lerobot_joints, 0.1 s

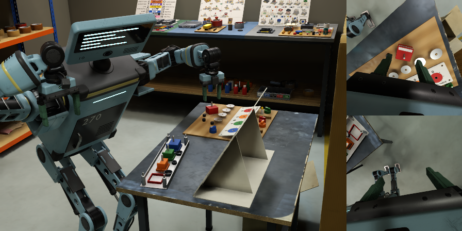R joints 168 69 -88 123 -52 115 -118, 342 -323 278, 0 0 -100, 0 -100 0, 110. L joints 129 111 -82 124 -85 100 -15, 294 533 88, 0 0 -100, 47 88 0, 62. Torso joints 266. Base. Camera 1480 -999 776, -64 67 -37, 74 67 -4
{"right_j1.pos": 167.8, "right_j2.pos": 69.3, "right_j3.pos": -88.2, "right_j4.pos": 122.9, "right_j5.pos": -52.4, "right_j6.pos": 114.7, "right_j7.pos": -117.6, "right_grip.pos": 100, "left_j1.pos": 129.2, "left_j2.pos": 111.3, "left_j3.pos": -82.2, "left_j4.pos": 124.1, "left_j5.pos": -84.7, "left_j6.pos": 100.1, "left_j7.pos": -14.9, "left_grip.pos": 56, "t1.pos": 266.1, "forward.pos": 0.0, "left.pos": 0.0, "turn_left.pos": 0.0}

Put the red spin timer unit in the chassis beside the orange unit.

{"right_j1.pos": 167.8, "right_j2.pos": 69.3, "right_j3.pos": -88.2, "right_j4.pos": 122.9, "right_j5.pos": -52.4, "right_j6.pos": 114.7, "right_j7.pos": -117.6, "right_grip.pos": 100, "left_j1.pos": 129.1, "left_j2.pos": 111.4, "left_j3.pos": -82.4, "left_j4.pos": 124.2, "left_j5.pos": -84.8, "left_j6.pos": 99.7, "left_j7.pos": -15.0, "left_grip.pos": 56, "t1.pos": 266.1, "forward.pos": 0.0, "left.pos": -0.1, "turn_left.pos": 0.0}
